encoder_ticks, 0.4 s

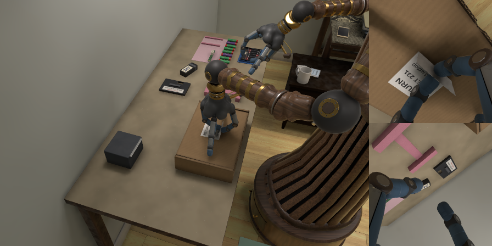R joints -23 -42 4 137 -19 -60 36, 402 -239 1036, 63 -11 -77, 75 -14 64, 40, tips 0 -30 179, 146 0 157, 0 30 179, -146 0 157. L joints 40 39 -98 86 42 -86 35, 560 89 896, -8 3 -100, -95 31 9, 0, tips 0 20 169, 131 0 170, 0 4 159, -134 0 166. Torso joints 644. Base. Camera 692 925 1776, 0 -71 -71, -100 1 -1
1784,1565,2093,3602,1826,1364,2458,40,0,-30,179,146,0,157,0,30,179,-146,0,157,2505,2491,935,3021,2524,1073,2442,0,0,20,169,131,0,170,0,4,159,-134,0,166,644,0,0,2048

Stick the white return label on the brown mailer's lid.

1784,1564,2093,3603,1826,1364,2458,40,0,-30,179,146,0,158,0,30,179,-146,0,157,2519,2487,924,3033,2516,1073,2446,92,0,59,179,140,0,163,0,-59,179,-145,0,158,644,0,0,2048
